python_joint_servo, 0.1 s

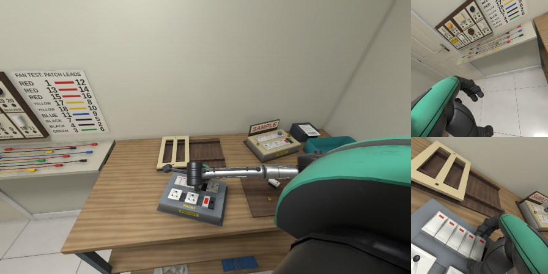R joints 31 53 -60 108 15 -86 103, 449 -277 60, 2 0 -100, 66 -75 1, 41, tips 15 17 124, 24 73 125, 6 73 125, -11 42 56, -22 42 51. L joints 50 107 -45 102 103 -56 0, 423 520 378, 0 -1 -100, -100 0 0, 55, tips 15 -12 124, 24 -81 126, 6 -82 125, -10 -40 66, -21 -39 60. Torso joints 413. Base. Head -35 37. Camera 93 -50 637, 64 -46 -61, -58 -82 1
right.servo_j([0.544, 0.922, -1.051, 1.892, 0.259, -1.509, 1.793])
right.gripper.move(0.041)
right.move_thumb(0.015, 0.017, 0.124)
right.move_index(0.024, 0.073, 0.125)
right.move_middle(0.006, 0.073, 0.125)
right.move_ring(-0.011, 0.042, 0.056)
right.move_little(-0.022, 0.042, 0.051)
left.servo_j([0.871, 1.874, -0.777, 1.784, 1.790, -0.980, 0.001])
left.gripper.move(0.055)
left.move_thumb(0.015, -0.012, 0.124)
left.move_index(0.024, -0.081, 0.126)
left.move_middle(0.006, -0.082, 0.125)
left.move_ring(-0.010, -0.040, 0.066)
left.move_little(-0.021, -0.039, 0.060)
torso.move(0.413)
base.move(0.000, 0.000, 0.000)
head.move(-0.617, 0.641)

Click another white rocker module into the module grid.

right.servo_j([0.542, 0.920, -1.053, 1.888, 0.259, -1.505, 1.793])
right.gripper.move(0.026)
right.move_thumb(0.016, 0.023, 0.123)
right.move_index(0.023, 0.070, 0.124)
right.move_middle(0.006, 0.070, 0.124)
right.move_ring(-0.010, 0.042, 0.056)
left.servo_j([0.870, 1.872, -0.775, 1.783, 1.788, -0.981, 0.002])
left.move_thumb(0.015, -0.011, 0.124)
left.move_index(0.024, -0.082, 0.126)
